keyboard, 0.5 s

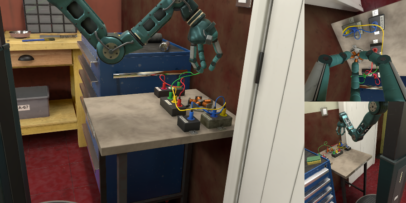R 191 240 975, 21 97 12, -89 13 44, 23, tips 0 -20 153, 17 10 153, -17 10 153. Base. Camera 1246, 1 36 93, 100 -3 0

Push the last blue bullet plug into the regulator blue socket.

> a10 r16 w6
